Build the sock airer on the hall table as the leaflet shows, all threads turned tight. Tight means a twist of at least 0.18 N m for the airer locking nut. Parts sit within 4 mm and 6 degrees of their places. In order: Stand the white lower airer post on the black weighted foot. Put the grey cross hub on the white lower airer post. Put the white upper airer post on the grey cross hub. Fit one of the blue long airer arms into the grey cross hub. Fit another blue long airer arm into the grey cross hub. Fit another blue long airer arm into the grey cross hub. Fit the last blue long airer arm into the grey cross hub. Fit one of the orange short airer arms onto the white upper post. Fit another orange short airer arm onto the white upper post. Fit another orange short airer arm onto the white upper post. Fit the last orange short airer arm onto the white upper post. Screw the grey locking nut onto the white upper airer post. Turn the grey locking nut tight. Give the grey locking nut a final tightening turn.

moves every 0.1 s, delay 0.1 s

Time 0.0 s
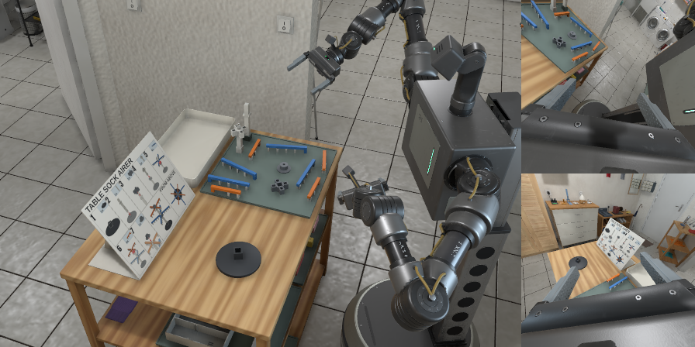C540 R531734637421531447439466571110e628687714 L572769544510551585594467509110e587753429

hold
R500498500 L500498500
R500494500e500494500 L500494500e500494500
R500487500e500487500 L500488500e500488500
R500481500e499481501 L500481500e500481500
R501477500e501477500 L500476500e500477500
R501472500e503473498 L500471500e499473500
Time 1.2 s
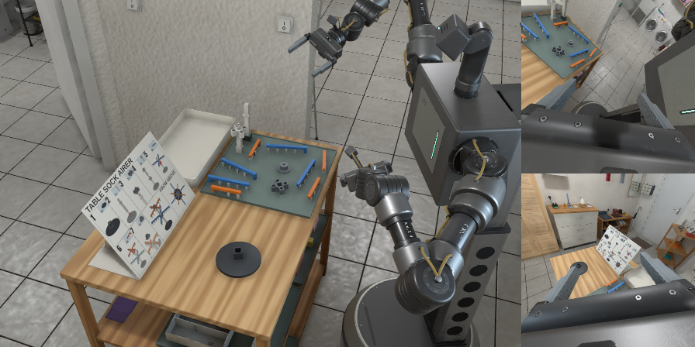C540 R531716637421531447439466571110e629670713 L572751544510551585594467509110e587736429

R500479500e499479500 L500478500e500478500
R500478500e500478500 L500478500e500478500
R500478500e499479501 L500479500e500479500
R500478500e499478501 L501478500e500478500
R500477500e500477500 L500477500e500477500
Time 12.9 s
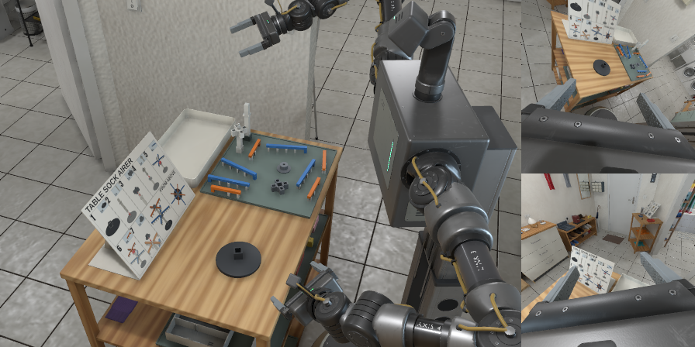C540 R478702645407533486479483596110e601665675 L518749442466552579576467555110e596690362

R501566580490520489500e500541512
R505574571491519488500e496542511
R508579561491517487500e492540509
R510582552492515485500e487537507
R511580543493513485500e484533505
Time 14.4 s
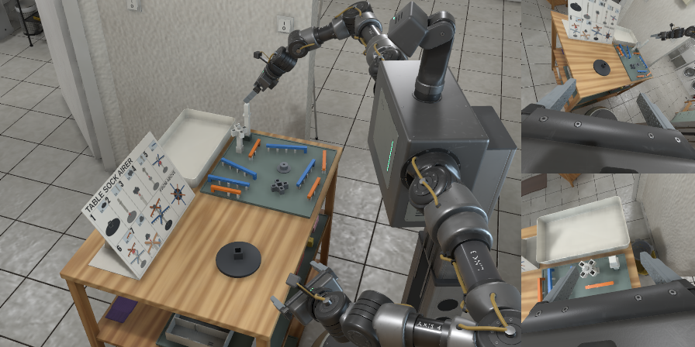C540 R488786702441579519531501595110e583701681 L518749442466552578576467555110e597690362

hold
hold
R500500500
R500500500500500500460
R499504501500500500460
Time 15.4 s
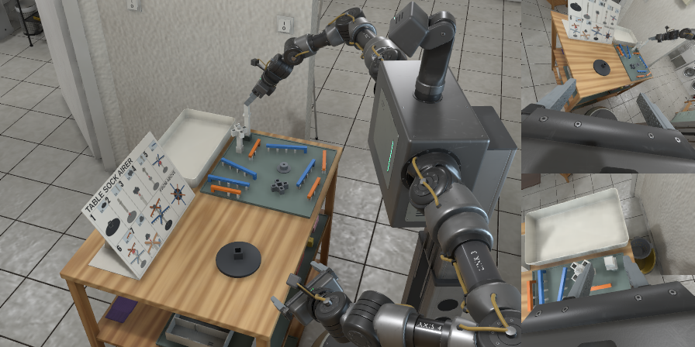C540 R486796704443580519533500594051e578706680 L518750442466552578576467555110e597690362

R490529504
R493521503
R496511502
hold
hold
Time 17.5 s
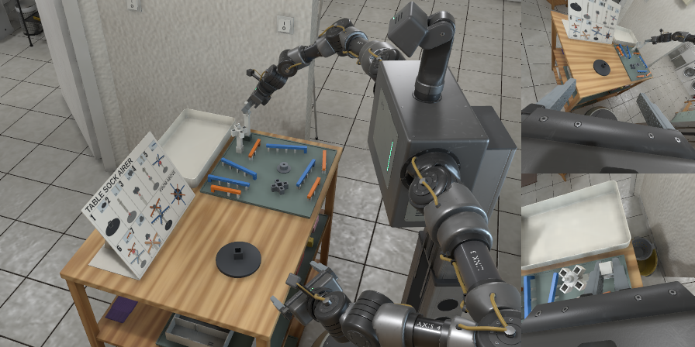C540 R482806705443580521533499594017e571714677 L518750442466552578576467555110e597690362

R512467503500491500500
R520470502500486500500
R521475488499484500500
R517480468499485500500
R510487452499488500500
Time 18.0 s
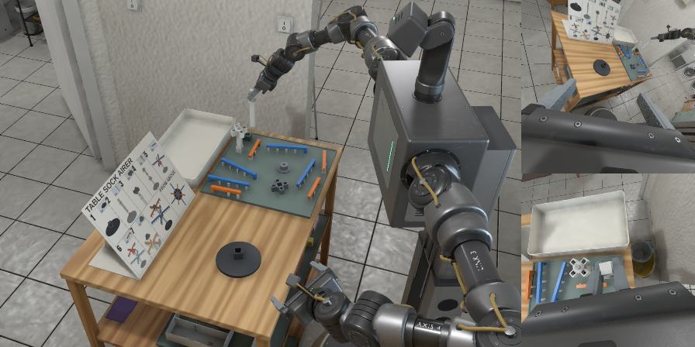C540 R488791705441580511518499598017e581703680 L518750442466552578576467555110e596690362

R504491444500491500500
R499495440500494500500
R497496442500496500500
R496497442499497500500
R496498442499497500500
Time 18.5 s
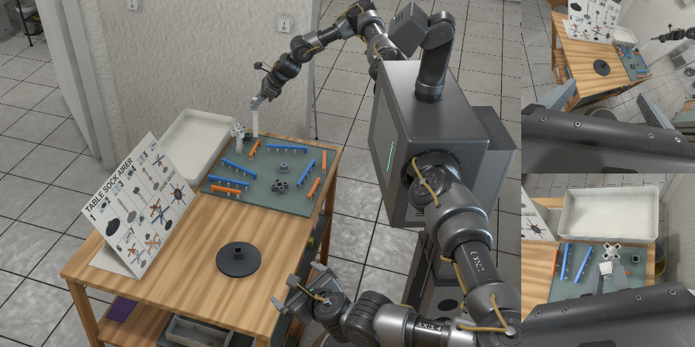C540 R490786678440580503504499600017e586699681 L518750442466552578576467555110e597690362

R496499442500497500500
R495498442500497500500
R495498443
R495499443499498500500
R495500443e469515493
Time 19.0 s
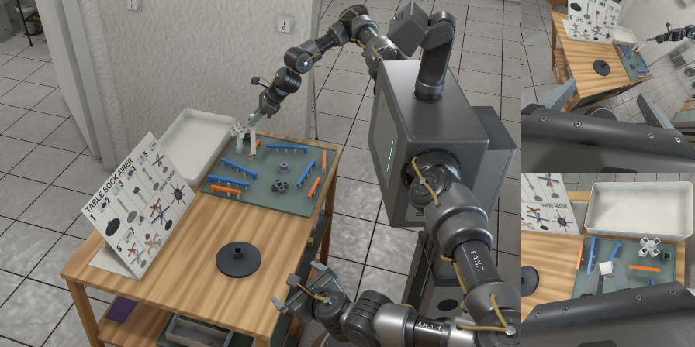C540 R488785649440580500499500600017e579704680 L518750442466552578576467555110e597690362

R495500443500498500500e464517490
R494499443500498500500
R495501443500498499500
R495500444
R496501444500499500500
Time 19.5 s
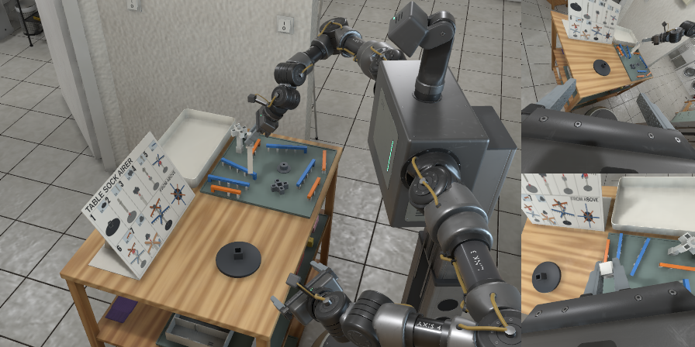C540 R486785621440580498496500600017e561713674 L518750442466552578576467555110e597690362

R496501444500498500500
R497502444e440513459
R498502444e434504451
R498503444500499500500e433489443
R500504444e433480436
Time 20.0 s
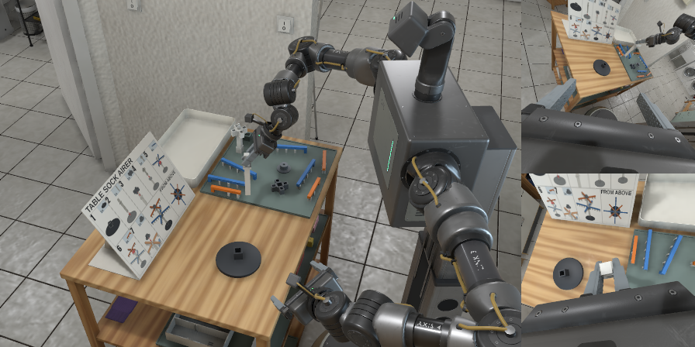C540 R484786592440580496494500600017e533721656 L518750442466552578576467555110e597690362

R502506447500499499500e440473429
R505509450500499499500e449474425
R507511458e461478428 L501499500
R509510470e475485443
R509509483500500500500e485490461
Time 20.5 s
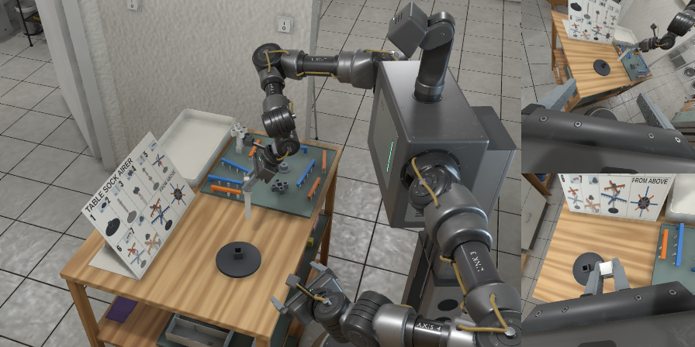C540 R486790565440580495492500600017e503709617 L518750442466552578576467555110e597690362

R506505494e493494481
hold
hold
hold
hold
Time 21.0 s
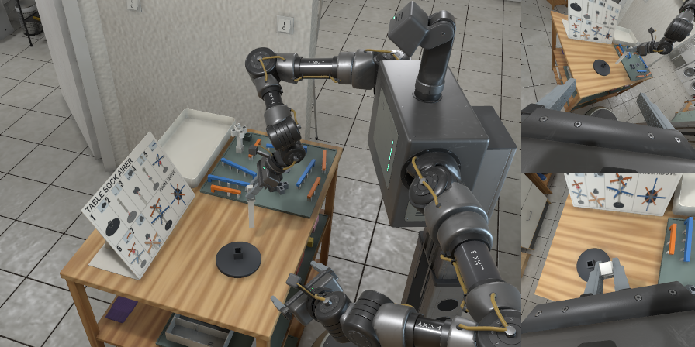C540 R488792562440580495492500600017e502708612 L518749442466552578576467555110e597690362

R498500495e498497494
R496500490e495493487
R492501482e492486475
R488501474e490482467
R485501468500499500500e493486466
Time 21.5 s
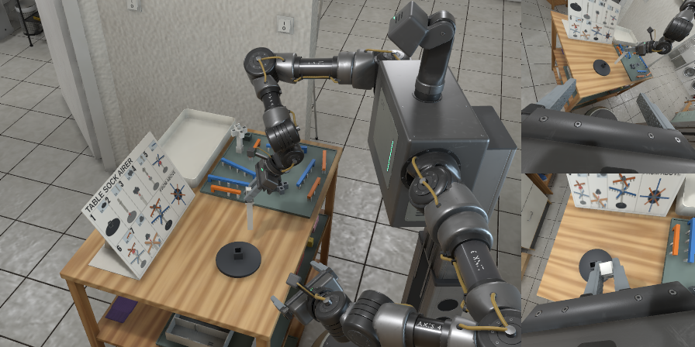C540 R486792559440580495492500600017e500705607 L518749442466552578576467555110e597690362

R485501467
R485502469
R487503472
R491504480
R495506488
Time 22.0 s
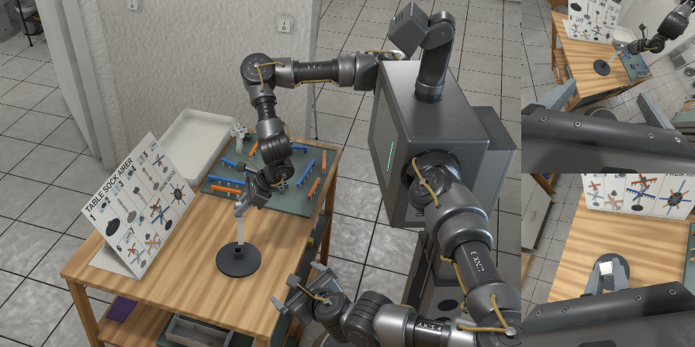C540 R479794543440580495491500600017e498703593 L518749442466552578576467555110e597690362

R498507495 L500500500
R499507498e501511503
R500506500e501510504
R500506501e502509503
R500507501
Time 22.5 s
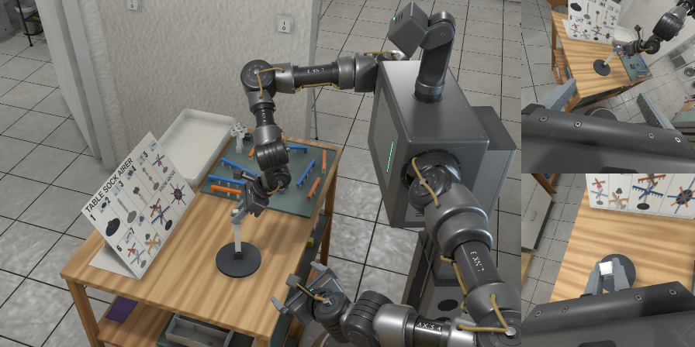C540 R477797540440580494491500600017e498707591 L518750442466552578576467555110e597690362

R500507501
R501505500
hold
hold
hold
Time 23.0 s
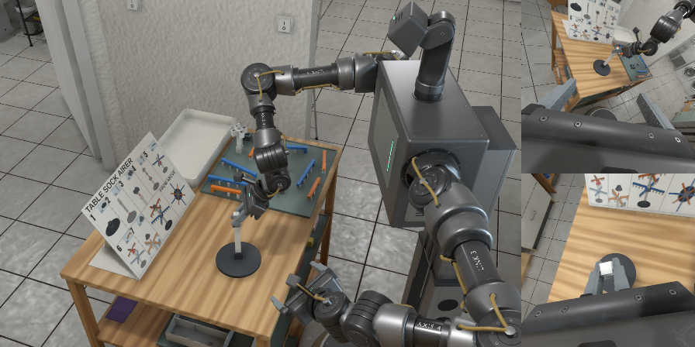C540 R477800540440580495491500600017e498709592 L518749442466552578576467555110e597690362

R500504500
R500509500
R500512500
R500511500
R500508500
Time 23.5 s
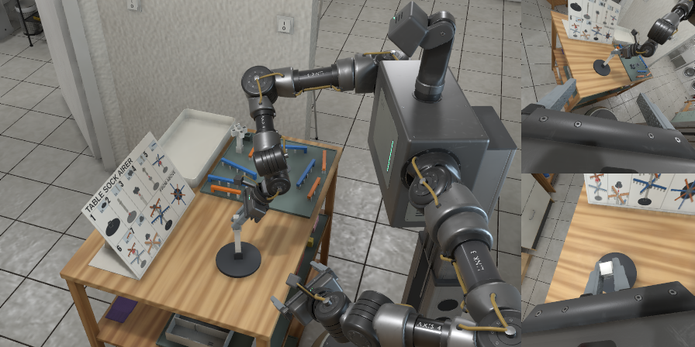C540 R477803540440580495491500600017e499712592 L518749442466552578576467555110e597690362

R501505500
R501502500
hold
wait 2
R500502500500500499540
R500502500500500499540
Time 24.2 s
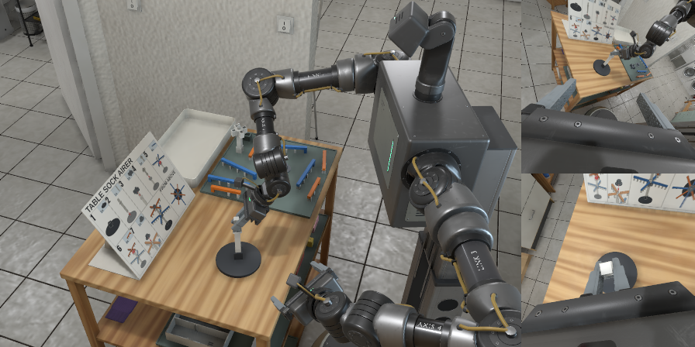C540 R477805540440579495491500600017e499714592 L518749442466552578576467555110e597690362

R500502500500500499540
R500501501500500500540
R500500501500500500540
R501499501500500500529
R500499500
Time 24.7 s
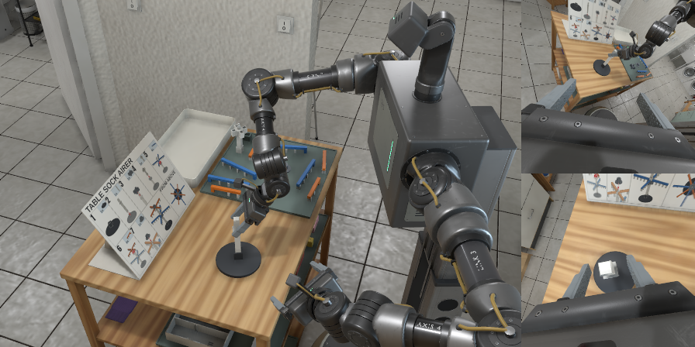C540 R477805540440580495491500600079e499714592 L518749442466552578576467555110e597690362

hold
hold
hold
R502494500
R506487501
R513478501500498500500
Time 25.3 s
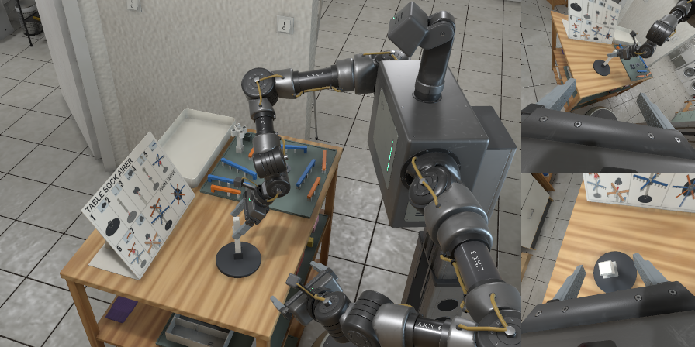C540 R478804540440580495491500600086e499713592 L518749442466552578576467555110e597690362

R521476503500497498500
R534484509501493496500
R542498519501490494500e501494516
R538510533501490494500e506505538
R527516546501493495500
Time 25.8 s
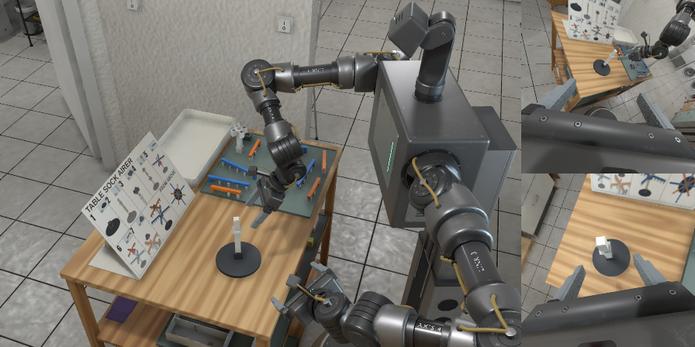C540 R493797545446583489480500598086e498708594 L518750442466551579576466555110e597690362

R517519553501496497500
R513520555500497498500
R510519554500498498500
R509519554500498499500
R508518552500498499500e565515578
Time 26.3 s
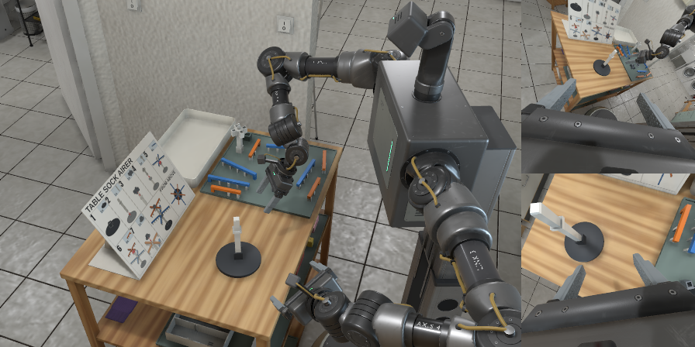C540 R500807571451586487474500597086e512717632 L518749442466552578576467555110e597690362

R508518553500498500500e564508564
R509517553
R511518552499498500500
R512518551
R515519550500499500500
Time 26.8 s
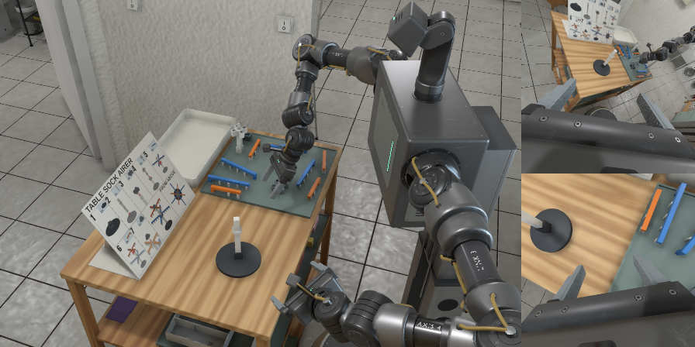C540 R505816597452587486471500596086e542721663 L518749442466552578576467555110e597690362

R518518547500499500500
R520518545
R523517543
R523515538
R519511528
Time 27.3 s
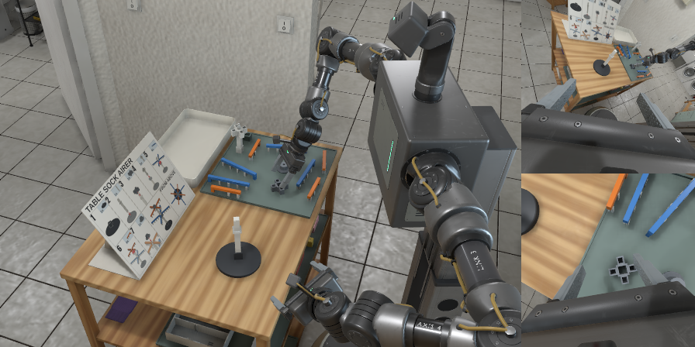C540 R514825620452587485470500595086e562719673 L518749442466552578576467555110e597690362

R512507517
R505503507
hold
R500500500
hold
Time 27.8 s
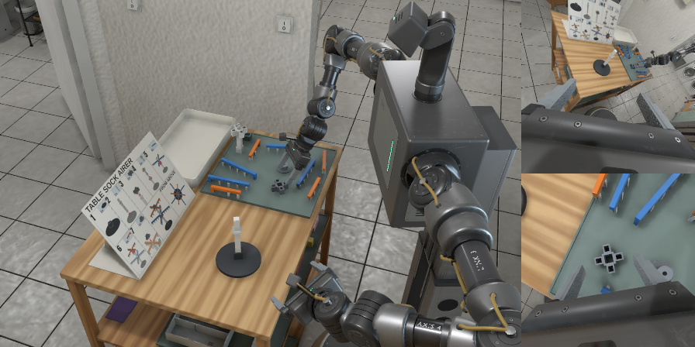C540 R519827626452586485470500595086e568718676 L518749442466552578576467555110e597690362

hold
R499504500
R497509499
R495516498
R493522497500499499500
R493524497
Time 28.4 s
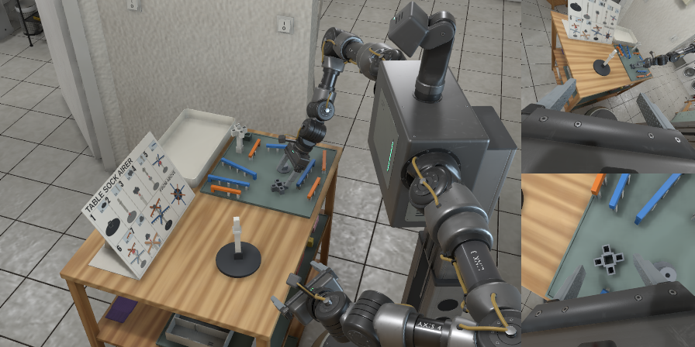C540 R518831626452586485470500596086e566720674 L518749442466552578576467555110e597690362

R493521497
R495517498
R496511499
R499506500
hold
